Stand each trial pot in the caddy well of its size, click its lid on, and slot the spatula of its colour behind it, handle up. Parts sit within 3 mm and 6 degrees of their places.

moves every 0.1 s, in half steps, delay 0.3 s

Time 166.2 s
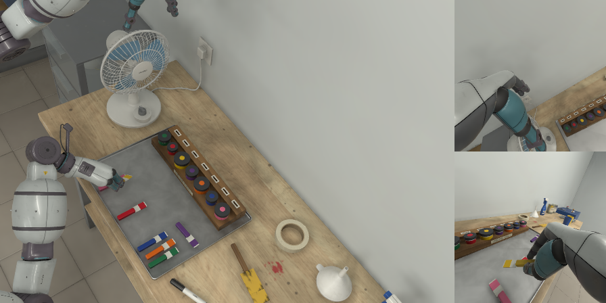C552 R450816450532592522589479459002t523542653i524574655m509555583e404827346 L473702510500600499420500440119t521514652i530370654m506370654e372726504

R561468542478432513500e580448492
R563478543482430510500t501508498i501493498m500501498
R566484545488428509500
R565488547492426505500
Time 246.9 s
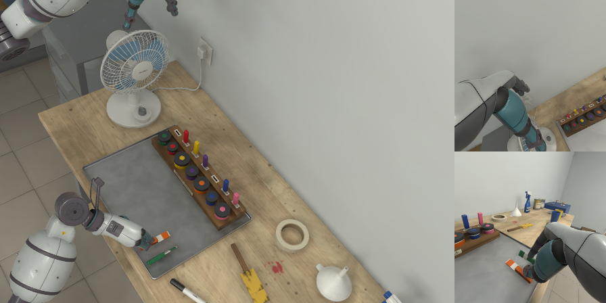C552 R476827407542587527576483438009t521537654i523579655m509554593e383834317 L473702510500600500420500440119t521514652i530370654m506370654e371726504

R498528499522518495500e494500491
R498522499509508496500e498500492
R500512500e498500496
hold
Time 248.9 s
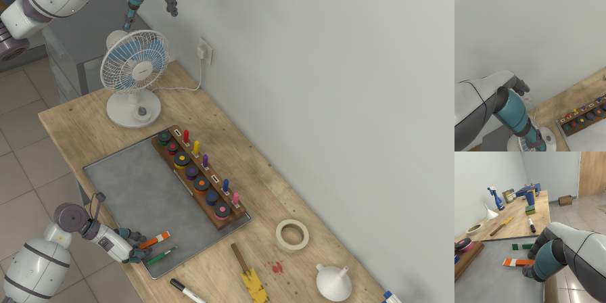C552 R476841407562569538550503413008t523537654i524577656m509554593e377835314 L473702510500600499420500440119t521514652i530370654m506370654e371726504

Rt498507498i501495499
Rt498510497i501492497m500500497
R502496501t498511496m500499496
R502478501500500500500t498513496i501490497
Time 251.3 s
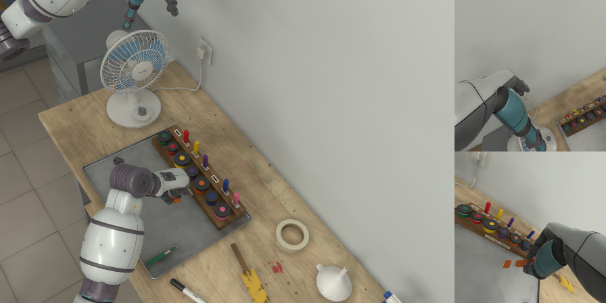C552 R498805434510599504581490558002t522542654i524573656m509556579e443801315 L473702510500600500420500440119t521514652i530370654m506370654e371726504

R548496552509430473500
R545496553508434467500
R542498551507436465500
R540498550506438459500t503511497m500500499
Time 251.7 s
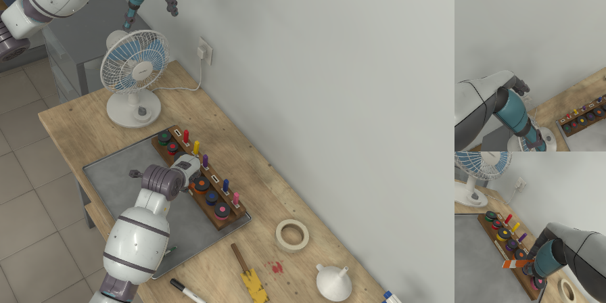C552 R508804445517598511541483590002t522542654i524573656m509556579e450792315 L473702510500600500420500440119t521514652i530370654m506370654e371726504

R541500548504442455500
R540506550501444452500
R536512545500448451500
R531522538499456452500
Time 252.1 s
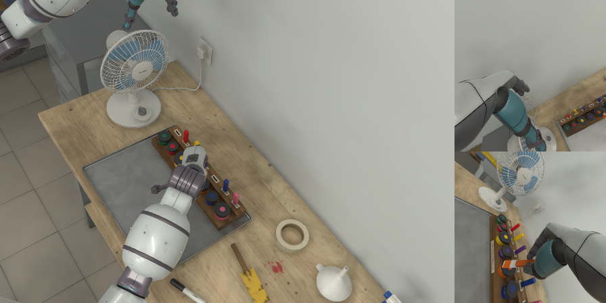C552 R517802456533591525492476597002t523542654i524573656m509556579e456785319 L473702510500600500420500440119t521514652i530370654m506370654e371726504

R523528528498466461500
R513530517498480476500
R508524507498490487500
R503516502t500509498i501491497m500500501
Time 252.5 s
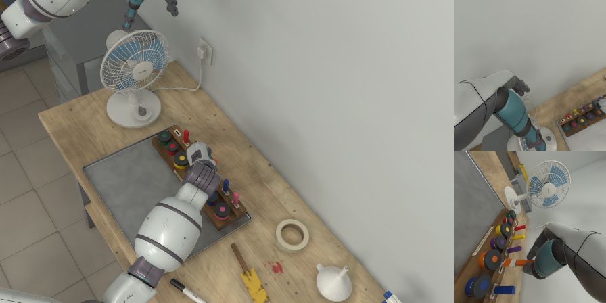C552 R525804466550577540452486587002t524542654i524573656m509556578e458782326 L473702510500600500420500440119t521514652i530370654m506370654e371726504

Rt499507498i501493498m500499503
Rm500499504
Rm500499504
Rm500500503
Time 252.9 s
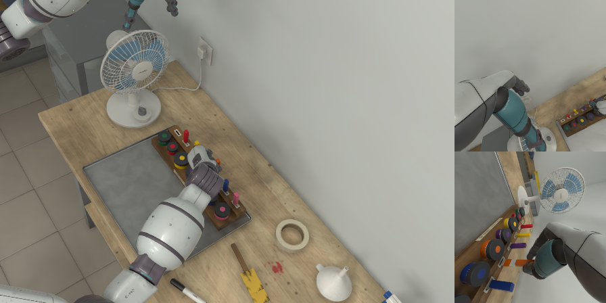C552 R528809468554571544442494582002t524542654i524573656m509556579e458783329 L473702510500600500420500440119t521514652i530370654m506370654e372726504

hold
hold
R500504500503500502500
R502508501506500506500
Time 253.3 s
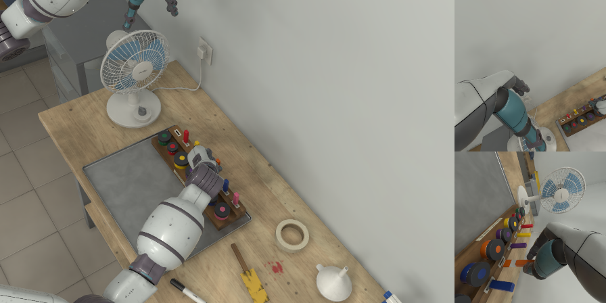C552 R528809468554571544443494582002t523542654i524573656m509555583e458783329 L473702510500600499420500440119t521514652i530370654m506370654e371726504

R502512501506500506500
R501510503m500499501
R502508501
R500508500
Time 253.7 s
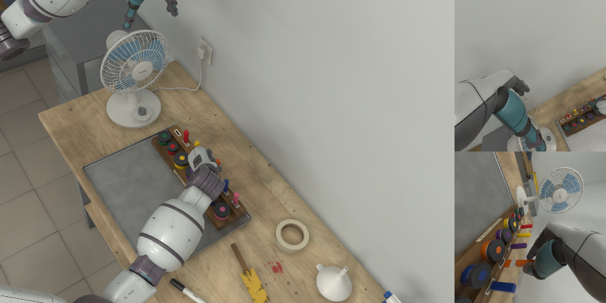C552 R528810468553572546443490581002t523542654i524573656m509555584e457783329 L473702510500600499420500440119t521514652i530370654m506370654e371726504

R500508500
R500508500
hold
hold
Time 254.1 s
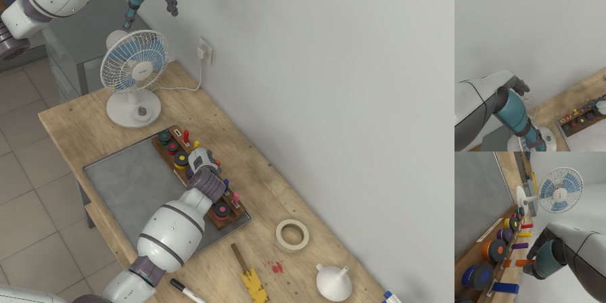C552 R528812469552572546443489581001t523542654i524573656m509554585e457784330 L473702510500600499420500440119t521514652i530370654m506370654e371726504

hold
R500526500
R500550500
R498554499
R500528500
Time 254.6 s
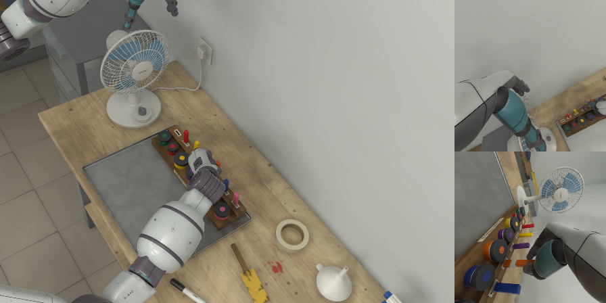C552 R528813469552571546443489581001t523542654i524573656m509554585e456785330 L473702510500600499420500440119t521514652i530370654m506370654e371726504

R502508501
R500504500
hold
hold
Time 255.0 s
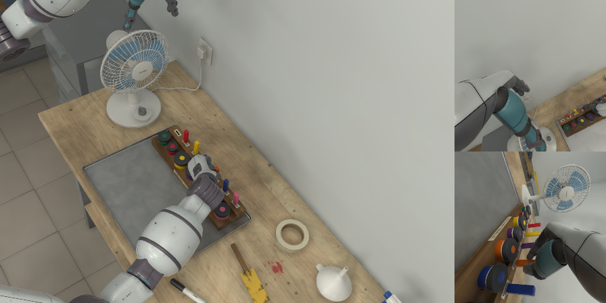C552 R528821469552571546443489581001t523542654i524573656m509554585e454788331 L473702510500600499420500440119t521514652i530370654m506370654e372726504

Rt502509498i501491498
Rt501504499i500496499
Rt501500500i501500500
R500502500t500499500i500501500
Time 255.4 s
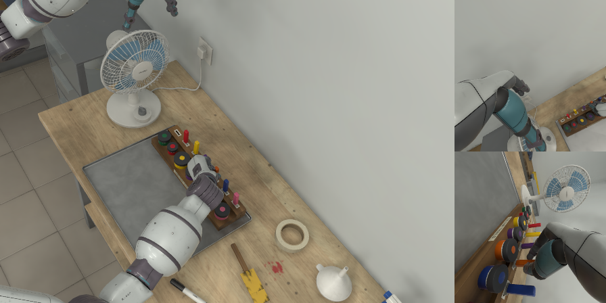C552 R528821469552571546443489581001t522542654i524573656m509554585e454788331 L473702510500600499420500440119t521514652i530370654m506370654e371726504

R500502500t500499500
Rt500499500i500501500
Rt500499500
Rt500495499i499505499
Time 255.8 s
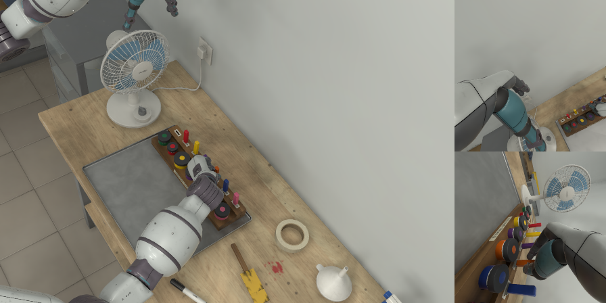C552 R528821469552572546443489581003t522541654i524575656m509554585e454788331 L473702510500600499420500440119t521514652i530370654m506370654e371726504

Ri499505499m500500504
Rt499497499i499504499m500500503
Rt499500500i500501500m500500503
R495490497m500500503
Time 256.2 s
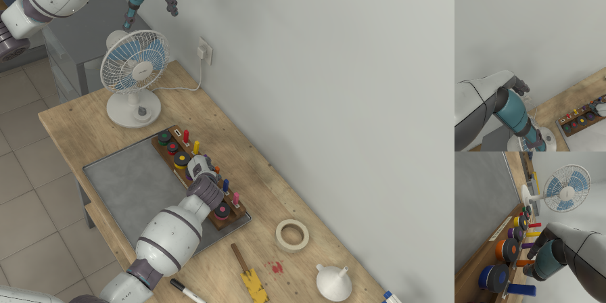C552 R528821469552572546443489581007t522538654i524577656m509554585e454788331 L473702510500600499420500440119t521514652i530370654m506370654e372726504

R486472489i500499500
R472458469501508510500m500500503
R456452445502522527500m500500503
R445462425502536543500
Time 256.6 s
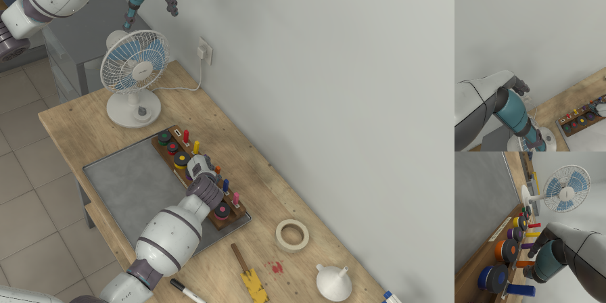C552 R527820468552572546443489581010t521536653i524580655m509554589e454788330 L473702510500600499420500440119t521514652i530370654m506370654e371726504

R443478414502544550500
R445492410502550550500
R445502410501554548500
R445504410498556546500
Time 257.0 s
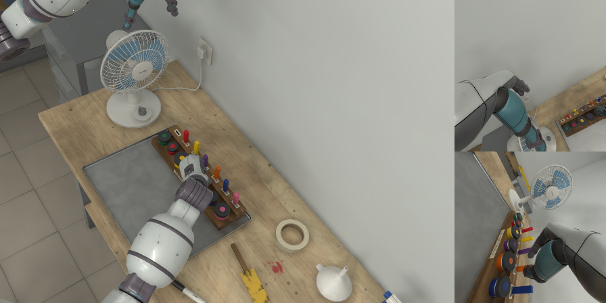C552 R519812459547579540457481588009t521537654i523579655m509554592e454788318 L473702510500600499420500440119t521514652i530370654m506370654e371726504

R443504409497558543500
R441504405495560539500
R439508404493562535500
R440514403493564531500
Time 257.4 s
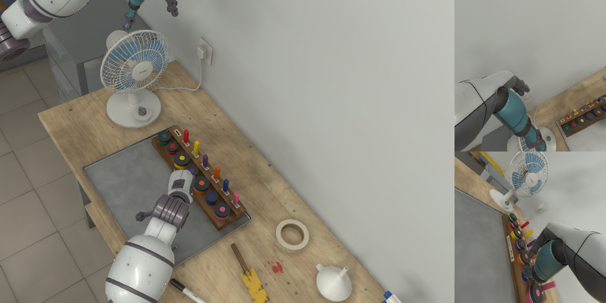C552 R506812437528593525506473596009t521537654i523579655m509554593e448791299 L473702510500600499420500440119t521514652i530370654m506370654e372726504

R440524403491566527500
R444542407490566524500
R452558422488564521500
R464566443488554516500
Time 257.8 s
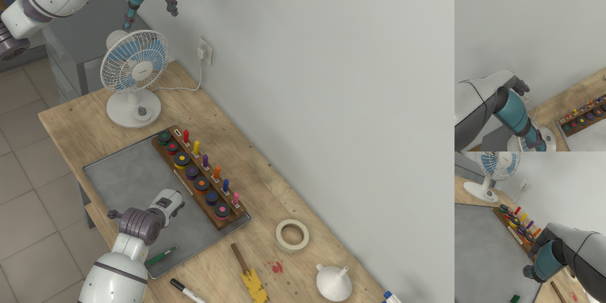C552 R493814417513598514551482584009t521537654i523579655m509554593e438795285 L473702510500600499420500440119t521514652i530370654m506370654e371726504

R479562469489536510500
R491546488492518505500
R498530496
R500512500497502501500
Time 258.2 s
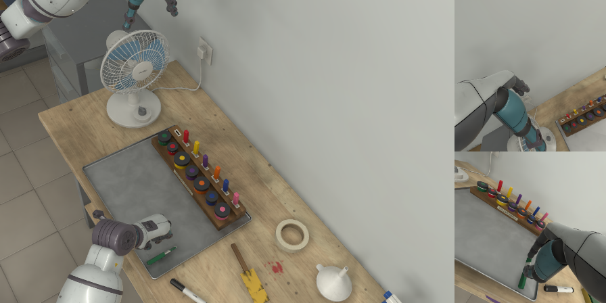C552 R485823403504600505580494560009t521537654i523579655m509554593e427802279 L473702510500600499420500440119t521514652i530370654m506370654e371726504

R500504500
R500500500500500500500
hold
hold
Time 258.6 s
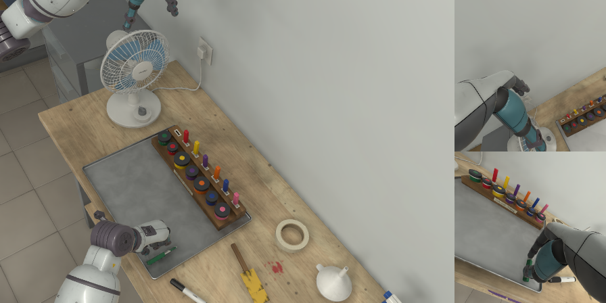C552 R484830401502600502585497553009t521537654i523579655m509554593e424805280 L473702510500600499420500440119t521514652i530370654m506370654e372726504

R502518501
R502534501
R500538500
R500524500
